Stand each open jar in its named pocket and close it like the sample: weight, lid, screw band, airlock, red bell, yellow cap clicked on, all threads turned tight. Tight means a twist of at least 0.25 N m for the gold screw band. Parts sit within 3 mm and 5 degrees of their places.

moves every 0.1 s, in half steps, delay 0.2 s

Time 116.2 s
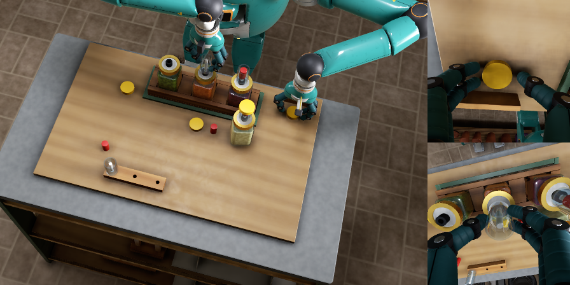C564 R509821470502600501592498461024t500479645i512519646m488520647e436767490 L576861457500600500402500521049t500533645i512468647m488468647e644784483

hold
Rt500509497i500493498m500492497 L500502500t500496500i500504500m500504500
R500500500t500503499i500498499m500497499 L500504500t500495500i500505500m500505500
Rt500499500i500501500m500501500 L500504500i500505500m500505500
R500498500t500498500i500502500m500502500 Lt500495500i500505500m500505500
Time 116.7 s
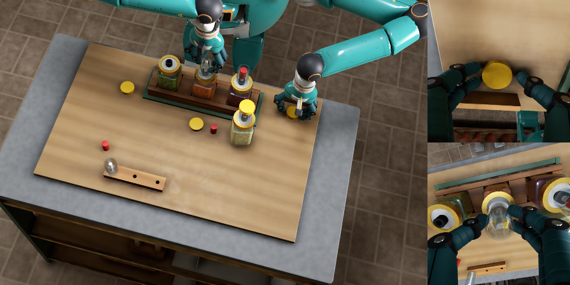C564 R509821470502600501592498461025t500478645i512519646m488521647e436767490 L576861457500600500402500521044t500531645i512470647m488470647e644784483

R500488500t500497500i500503500m500503500 Lt500495500i500505500m500505500
R500474500t500496500i500504500m500504500 Lt500495500i500505500m500505500
R500454500t500493500i500508500m500507500 Lt500501500i500505500m500501500
R498440498t500495500e509468515 Lt500495499i500504499m500504499
R490448490 Lt500484495i500511497m500512497
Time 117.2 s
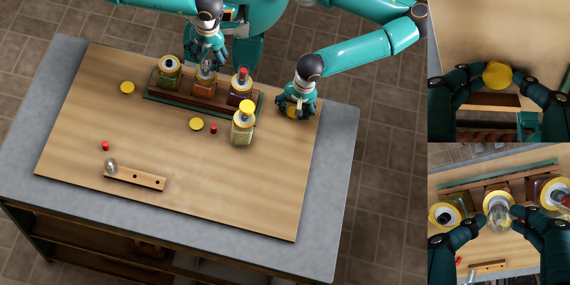C564 R509816470502600501592498461035t500473645i512524646m488525647e436765491 L576861457500600500402500521036t500527646i512474647m488474647e644784483

R480468477i500502500 L500498500t500474490i500518494m500519494
R460484458498500502500 L500488500t500473489i500520493m500521493
R441496439 L500474500t500473489i500521493m500523493
R428500427 L500448500t500474489m500523492
R421502420e472518505 L500426498
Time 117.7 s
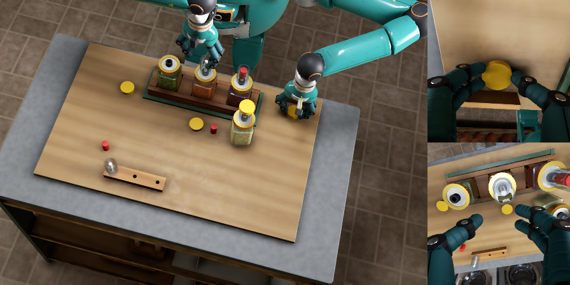C564 R500807462502600501592499461042t500470645i512529647m488530647e434763493 L576858457500600500402500521032t500524645i512476646m488475647e644783484

R419506419e480516501 L500412498500500498500
R420512416e487520496 L496406499
R420530416498502502500e490528492 L480406501504498499500
R418548417e492534489 L460406505506496499500
R418566417496500503500e493542485 L430404508508496499500e444466445
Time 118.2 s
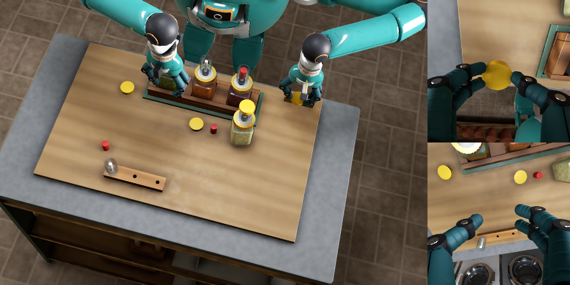C564 R479811440501600501592499460042t500470645i512529647m488530647e429769493 L575835457500600500402500520031t500524645i512476646m488475647e644778485

R420574416e499546482 L406406510510494500500e421456433
R420580416e510548476 L393412513510494500500
R420582416e523550472 L389424515510492500500
R428576423 L397450514511492502500
R440562433496502501500 L409478512511494502500
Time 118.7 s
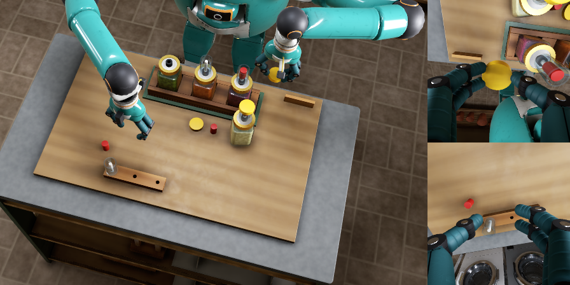C564 R456831418501600501592500460042t500470645i512529647m488530647e431782487 L550811461500600508401498515031t500524645i512476646m488475647e622767469

R457544451 L437502509
R474528470496500503500 L463512507502498502500
R491512485 L484510503502498502500
L494506501
hold
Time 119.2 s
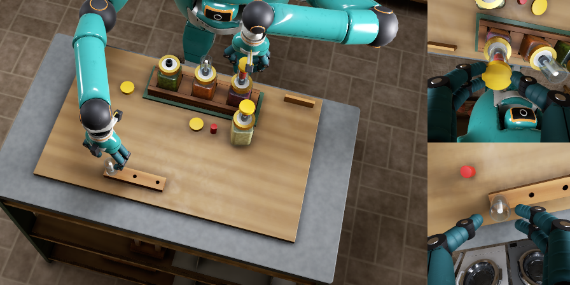C564 R446842407500600500592500460042t500470645i512529647m488530647e440790481 L535809463498599514401497511031t500524645i512476646m488475647e608765462

hold
R500512502 L502510498502500500500
R502524502 L501518496502500498500
R502536502 L501518496502500498500
R502538500 L500512498
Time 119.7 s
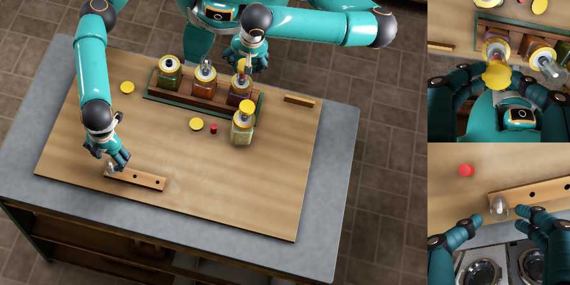C564 R446844407500600499592500460042t500470645i512529647m488530647e439791481 L535812462499599515401497511031t500524645i512476646m488475647e608766461

R500534500 L498506502498500498500
R500522502 L499502506496500499500
R500512502 L499502508492500499500e499488506
L501504506486500498500
L500504502484500499500
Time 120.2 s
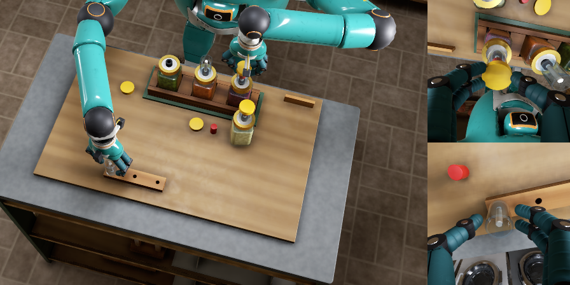C564 R446851407500600499592500460042t500470645i512529647m488530647e437795482 L534814463500599512401499511031t500524645i512476646m488475647e608766462

L500504500484500499500
hold
hold
Rt500504500i500496500m500495500 L500510498
R500502498t500505500i500495500m500494500 L502518498
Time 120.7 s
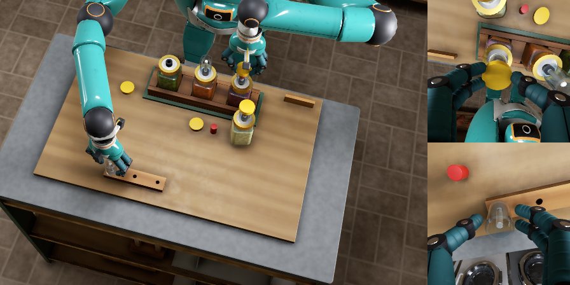C564 R446851407500600499592500460042t500470645i512529647m488530647e437795482 L534814463501600501401501511031t500524645i512476646m488475647e608764463

L502522500
Rt500505500i500495500m500494500 L502526500
Rt500505500i500495500m500494500
Ri500495500m500494500
Rt500499500i500495500m500499499 L500510500
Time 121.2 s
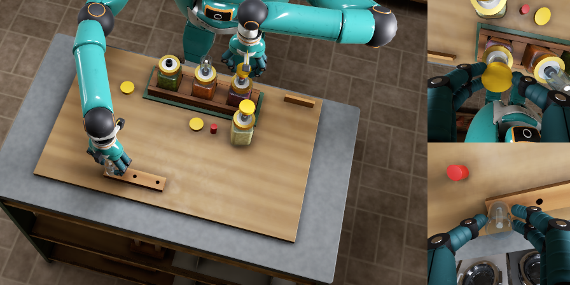C564 R446852407500600499592500460029t500476645i512523647m488522647e438795481 L534817463501600501401501511030t500524645i512477646m488475646e608765462

R500498500t500499500i500495500 L500500500
R500490500t500505498i500497499m500494498 L500494500
R500478500t500517494i500491496m500487496 L500490500
R503458506t500522492i500488495m500484495
R509442517e486460511
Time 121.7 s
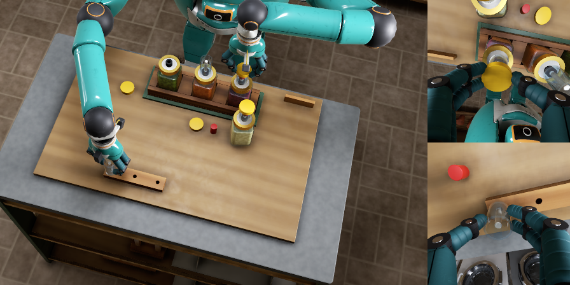C564 R446849407500600499592500460026t500477645i512519646m488520646e438794482 L534815463501600502401501511031t500524645i512477646m488475646e608765462

R521432539500502500500i500487496m500484495
R534430565502504500500i500487495m500483494
R546428589502504500500t500521492i500485495m500482494
R553426604502504500500t500523490i500483494m500480493
R558426610502504500500t500525489i500481493m500478492e454446551
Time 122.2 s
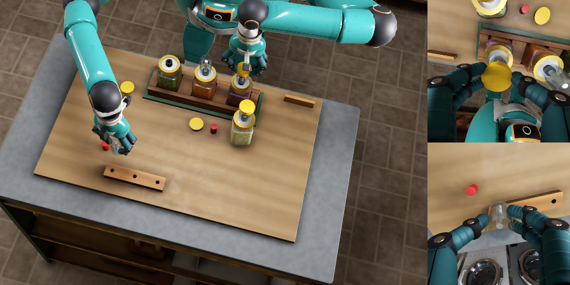C564 R453832420499600499591500458024t500479645i512519646m488520646e426782489 L534815463501600502401501511031t500524645i512477646m488475646e608765462

R558428610502504498500
R558432610502504498500
R558440612502504500500i500482493
R560454611502506500500e491462530
R558474610e496466525
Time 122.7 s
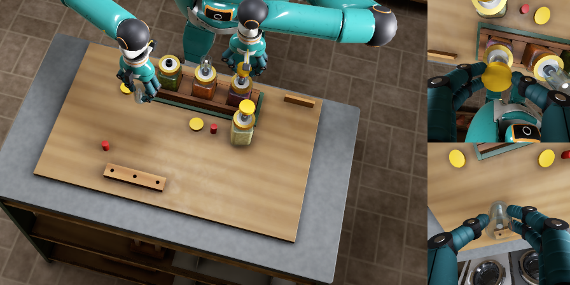C564 R469813449499600498589500455023t500479645i512518646m488520646e417770501 L534815463501600502401501511031t500524645i512477646m488475646e608765462

R554498602504504499500e495478519
R548514589
R534524565502504498500
R521522539502502498500
R511514518
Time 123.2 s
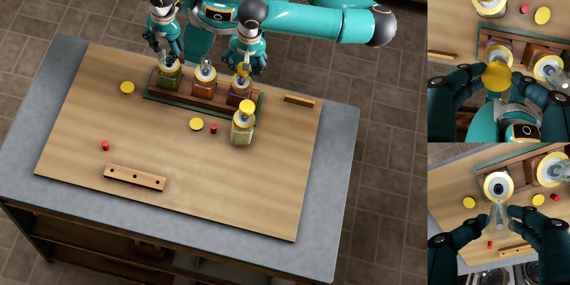C564 R482813474499600498587500451023t500479645i512518646m488520646e415764506 L535815463501600502401501511031t500524645i512477646m488475646e608765462

R505506505502500500500
hold
hold
R500504500 L500504500t500481493i500515495m500517495
R500508500498500498500 L500510500t500493498i500505499m500506499
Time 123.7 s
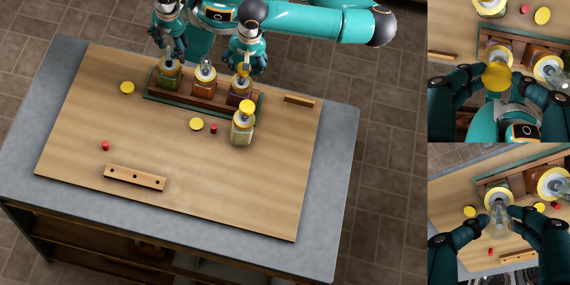C564 R483815476500600499587500451023t500479645i512518646m488520646e415765506 L535815463501600502401501511031t500524645i512477646m488475646e608765462

R500510500 Lt500501500i500499500m500499500
R498510500 L500500500t500502500i500498500m500498500
R500512500 L500488500t500503500i500497500m500497500
R500516500 L500472498500502500500t500503500i500496500m500496500e499484508
R500518500 L495456495500508500500t500506500i500494500m500495500
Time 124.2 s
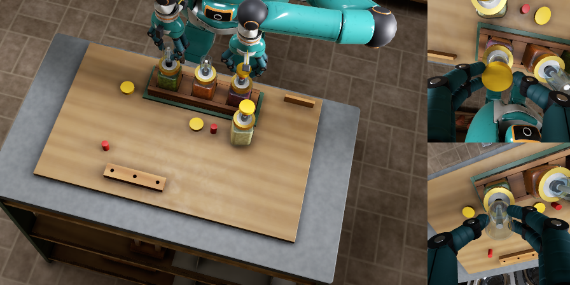C564 R483817476500600498587499451023t500479645i512518646m488520646e414766506 L535815463501600502401501511036t500527645i512474646m488473647e608765462

R500518500 L490452488500518500500m500497500
R500514500 L477468474498540500500i500497500
R500510500 L464490458498564500500
L454510443500584502500e450522472
L448526436500596502500e448530470
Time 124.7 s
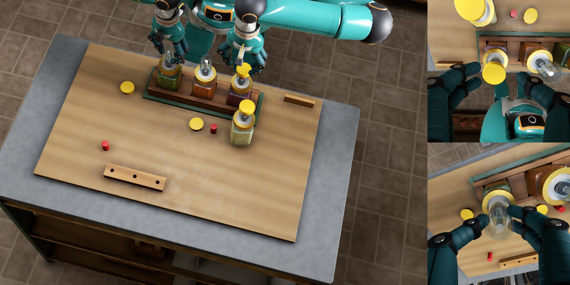C564 R483821477500600498587499451023t500479645i512518646m488520646e414768505 L530806457501600500408501540047t500532645i512469646m488469647e602763461

L451550438498594502500
L456570445498584502500
L467582461498562502500
L480588477498538502500
R500502500 L492590489498518502500
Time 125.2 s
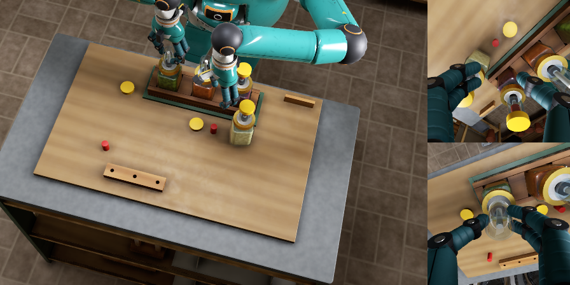C564 R483821476500600498587499451023t500479645i512518646m488520646e414768505 L518821442501600500462500593047t500533645i512469646m488469647e590775453

L498590498e508540490
Rm500478491 L500586502e507534493
L500576502e503532493
L500556500
L500534500
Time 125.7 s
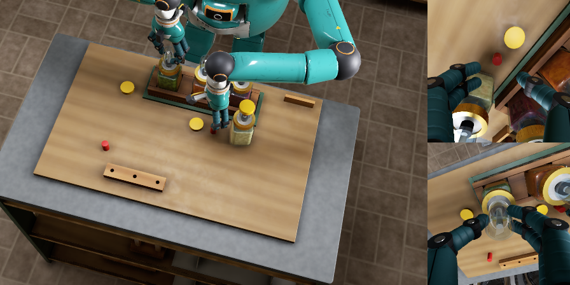C564 R483821476500600498587499451023t500479645i512518646m488520646e414768505 L517844441500600499470501595047t500533645i512469646m488469647e591786450

L500514500
hold
L500500500
L500500500
L500502500t500497500i500504500m500504500
L502508500t500489500i500511500m500511500
L502518500t500494499i500505499m500505499
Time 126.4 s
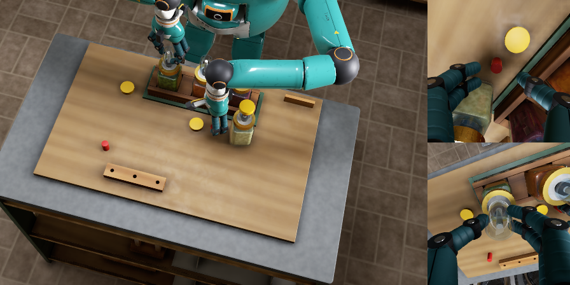C564 R483821476500600498587499451023t500479645i512518646m488520646e414768505 L517849441500600499470501595047t500533645i512469646m488469647e591789449

L502526500t500499500i500502500m500502500
L502530500t500496500i500504500m500504500
L502526500t500497501
L500518500
L500508500t500497499i500503499m500503499
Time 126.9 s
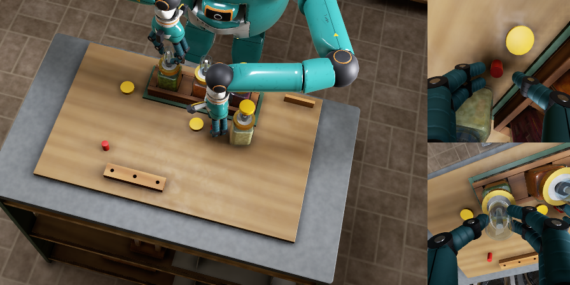C564 R483821476500600498587499451023t500479645i512518646m488520646e414768505 L518855441500600499470501595032t500525645i512476646m488476647e591792449

L500504500t500487496i500510497m500510497
Lt500496499i500502499m500503499
L500500500t500492498i500506499m500506499
Lt500506503i500495502m500495502
hold
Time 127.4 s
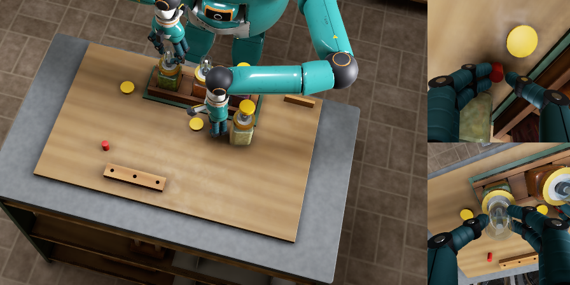C564 R483821476500600498587499451023t500479645i512518646m488520646e414768505 L517856441500600499470501595015t500516643i512484645m488484645e591793449

Lt500506502
Rt500519493i500486495m500483494 Lt500497500i500503500m500503500
Rt500507498i500495499m500494498 Lt500495500i500505500m500505500
R500500500t500499500i500501500m500501500 L500502500
Rt500498500i500502500m500502500 Lt500495500i500504500m500505500
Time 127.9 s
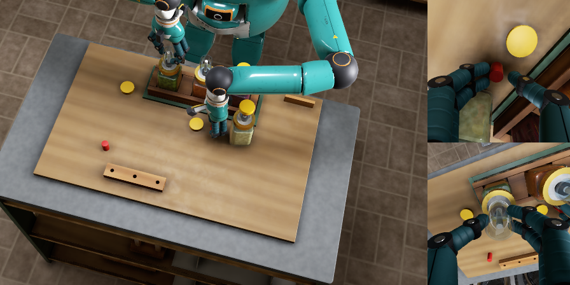C564 R483821476500600498587499451023t500479645i512519646m488520646e414768505 L517856441500600499470501595021t500519645i512481646m488482647e591792449

R500498500t500497500i500503500m500503500 Lt500495500i500505500m500505500
R500488500t500496500i500504500m500504500 Lt500495500m500505500
R500472500t500493500i500509500m500507500 Lt500499499i500501499m500501499
R500450498t500495500i500507500 Lt500497498i500502499m500502499
R497434496m500504500e508470513 L500498500
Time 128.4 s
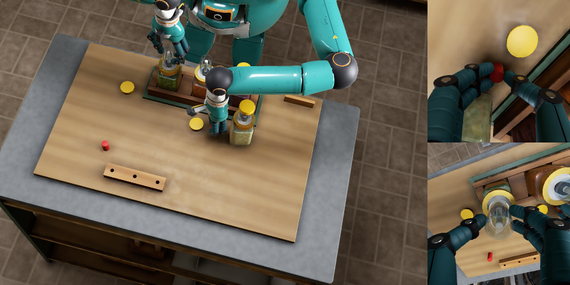C564 R483819477500600498587499451032t500474645i512523646m488524647e414767505 L517856441500600499470501595011t500514646i512486647m488487647e591793449

R490444488 L500488500t500495498i500503499m500503499
R477468474500502502500 L500470500t500496499
R459508452500504502500 L500444498
R444542433500504500500 L500420498
R431568419500506500500 L500406498e500448510
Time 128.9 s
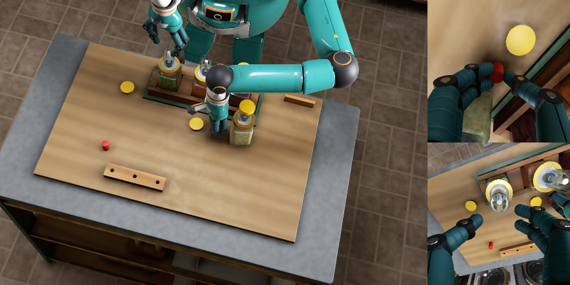C564 R480807472500600498587499450042t500470645i512529646m488529647e414764507 L518852441500600499470501595011t500514645i512486647m488487647e592790449

R426578413500506500500e481544493 L500400498
R424582412500506500500e484542493 L500398500
R423582410498506500500 L497398507500496500500
R423586410498506500500 L492402526500482500500
R425582409498506500500 L486404547500466500500
